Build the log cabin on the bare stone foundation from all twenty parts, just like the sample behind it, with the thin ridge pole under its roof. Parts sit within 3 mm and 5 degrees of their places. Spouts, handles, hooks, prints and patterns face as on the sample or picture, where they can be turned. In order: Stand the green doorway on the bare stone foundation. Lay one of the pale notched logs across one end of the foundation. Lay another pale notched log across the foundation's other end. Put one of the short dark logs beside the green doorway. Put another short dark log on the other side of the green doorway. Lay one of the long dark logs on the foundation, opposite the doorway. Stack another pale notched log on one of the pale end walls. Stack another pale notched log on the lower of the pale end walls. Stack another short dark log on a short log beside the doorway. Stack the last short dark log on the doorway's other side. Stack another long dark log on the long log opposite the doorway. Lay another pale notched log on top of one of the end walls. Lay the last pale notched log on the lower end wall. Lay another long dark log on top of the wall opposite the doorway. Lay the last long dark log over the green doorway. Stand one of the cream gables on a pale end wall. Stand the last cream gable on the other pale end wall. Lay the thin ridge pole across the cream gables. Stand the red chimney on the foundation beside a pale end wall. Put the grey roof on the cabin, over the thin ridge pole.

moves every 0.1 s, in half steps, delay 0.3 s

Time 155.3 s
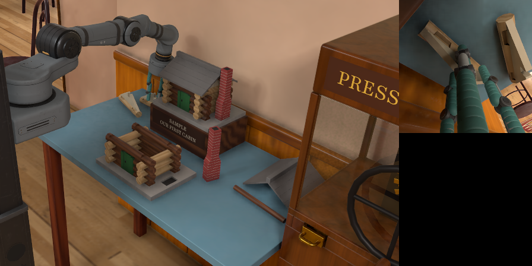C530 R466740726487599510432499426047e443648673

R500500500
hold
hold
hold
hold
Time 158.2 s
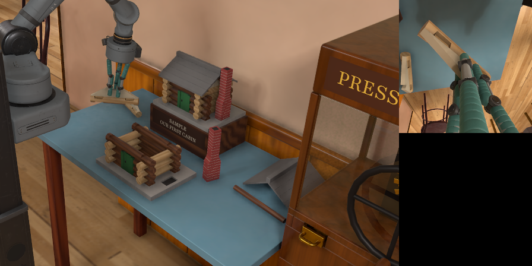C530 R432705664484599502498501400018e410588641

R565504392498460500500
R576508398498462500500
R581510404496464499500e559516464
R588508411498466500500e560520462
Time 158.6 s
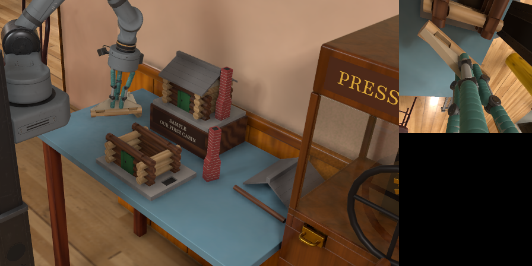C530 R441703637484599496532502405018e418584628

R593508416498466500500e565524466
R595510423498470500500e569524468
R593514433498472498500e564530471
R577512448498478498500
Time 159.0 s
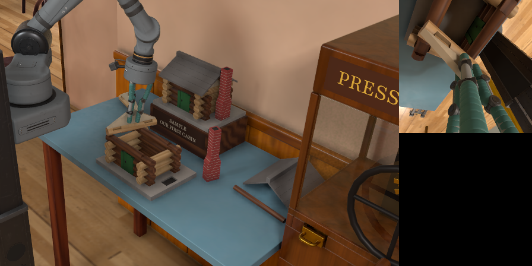C530 R458705617485599492556502417018e432588619

R551512466498486498500
R526508485
R509504496500498498500
hold
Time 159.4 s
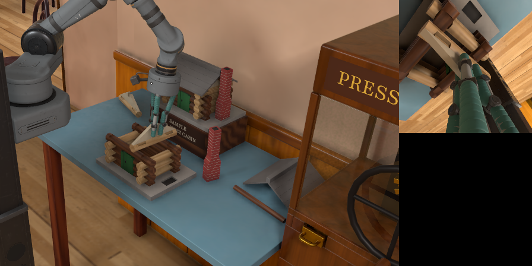C530 R476708604487598489570501429018e444594614

hold
hold
R500502500
R500508502500500502500
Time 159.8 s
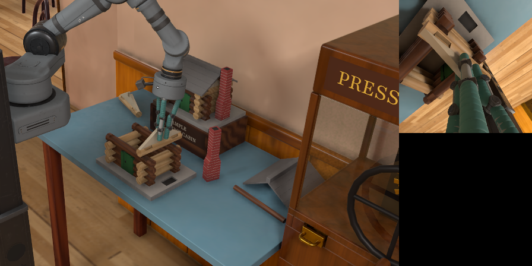C530 R478709603488599489572501430018e445594614

R502518502
R502528500
R500528500
R500524500
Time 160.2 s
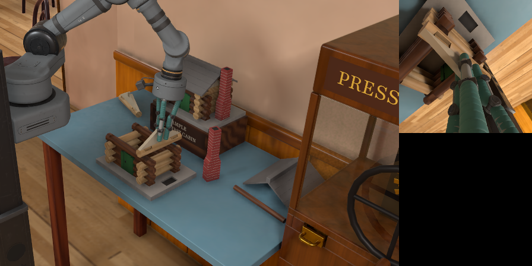C530 R478710603487598489572501430018e445595614

hold
R500504500
hold
hold
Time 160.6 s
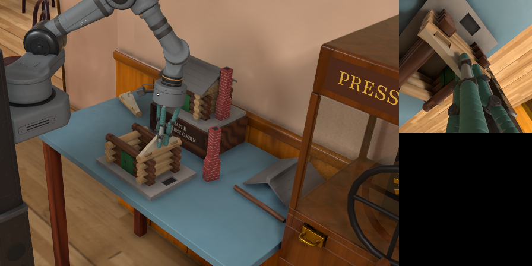C530 R478715603487598488572501430018e448599614

R500500500500500500516
hold
hold
hold
hold
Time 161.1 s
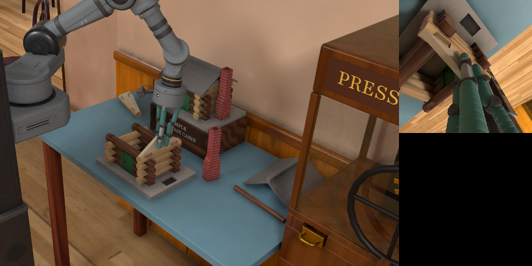C530 R478715603487599489572501430025e448599614

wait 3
R500492500500500500513
R500482500
R498462500
R497444503500498500500
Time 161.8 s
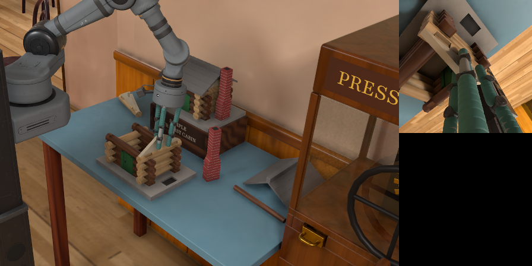C530 R478715603487598489572501430034e448599614

R493436521500494500500
R486440544502486500500
R477462575502478498500
R470486598502472498500
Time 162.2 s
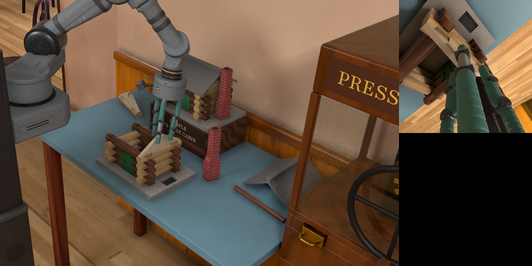C530 R478706604488599489572501431047e443591615

R465500611502468498500
R466504613504466499500
R466508613504466499500
R467510611504466499500
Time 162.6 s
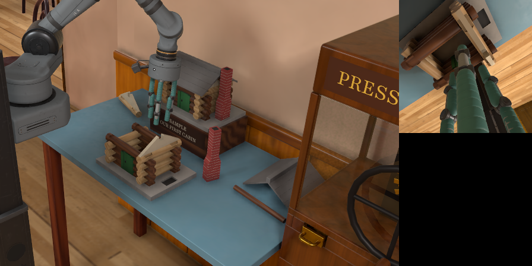C530 R474699618490599488582501442047e436588622

R466510613506466499500e465516554
R466512613506466499500e466516552
R465514611507466497500
R467516611507466497500
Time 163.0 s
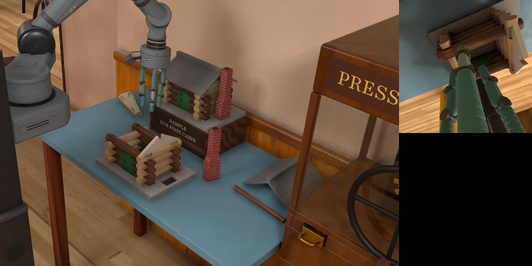C530 R466700642495599488594501465047e429588635

R467518611506466499500
R465524611504468501500
R467530609506468501500
R469536608506468499500
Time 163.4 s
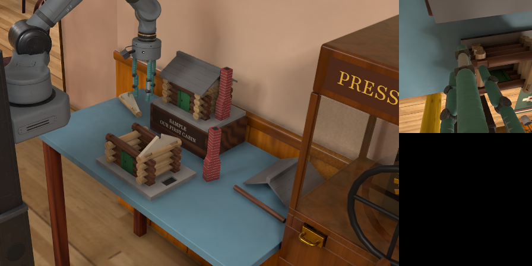C530 R459703666498600491599501490047e422592647

R468538606506468499500
R467538607506468499500
R470540606506468501500
R470544604506468501500e490568555
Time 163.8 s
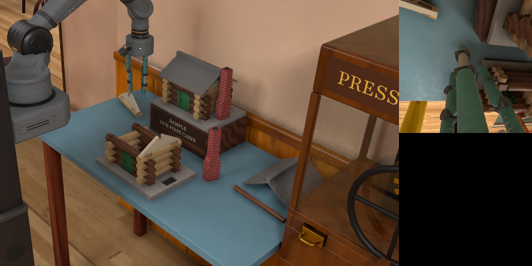C530 R451710689500600493599501514047e420600660

R472544596508470502500
R472540586508474502500
R484532560506482501500
R494524536504490501500
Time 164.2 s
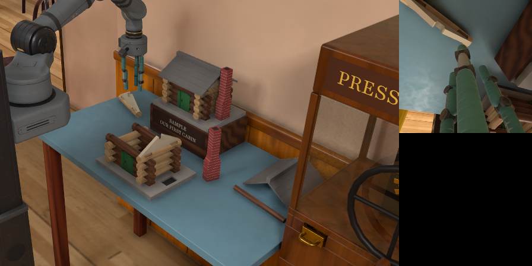C530 R443720715500600496591502540047e417616676

R501512515
hold
hold
hold
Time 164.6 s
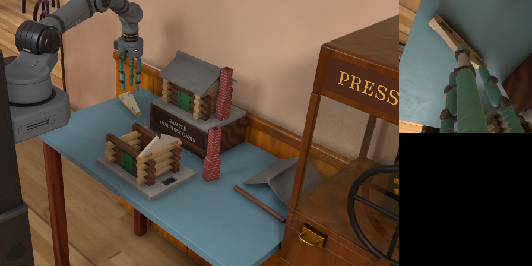C530 R440726726499600498586501551047e417624680

hold
R502502500
R502500500
R502500498
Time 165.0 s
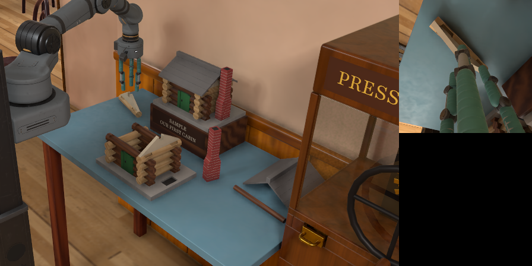C530 R440726726499600499586501551047e417624680

hold
hold
hold
R500528502
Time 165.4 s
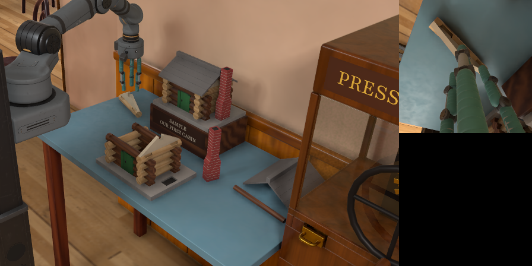C530 R440726726499600499586501551047e417624680

R500552502
R500556500
R502542502500498498500
R500530502
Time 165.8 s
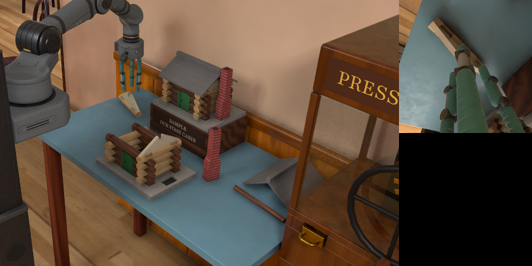C530 R440728726499600499586501551047e417626680

R500520502
R500512500
hold
hold
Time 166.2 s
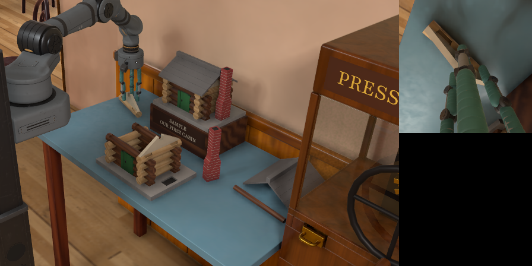C530 R440738726500600499586501552047e418633682

hold
hold
hold
hold
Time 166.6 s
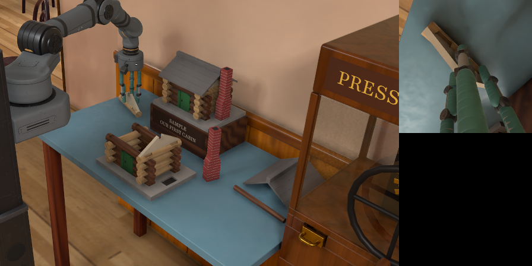C530 R440740726500600499586500552047e418634682

hold
R498500500500500500462
hold
R500500500
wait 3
